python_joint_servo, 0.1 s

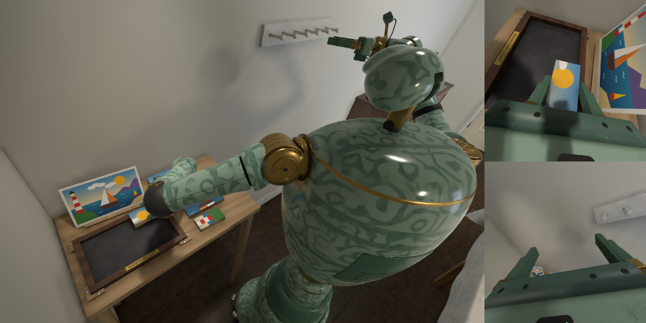R joints 87 32 -42 121 -134 66 26, 441 -1 627, 54 84 -7, 82 -55 -16, 110. L joints -11 66 -15 97 76 -133 9, 200 624 56, -43 65 -62, 83 55 0, 54. Torso joints 425. Camera -378 422 827, 73 -16 -66, -11 -99 11
right.servo_j([1.518, 0.554, -0.731, 2.114, -2.340, 1.151, 0.445])
right.gripper.move(0.110)
left.servo_j([-0.199, 1.151, -0.253, 1.693, 1.320, -2.317, 0.159])
left.gripper.move(0.054)
torso.move(0.425)

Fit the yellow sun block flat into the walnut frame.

left.servo_j([-0.178, 1.126, -0.273, 1.667, 1.284, -2.299, 0.140])
left.gripper.move(0.044)
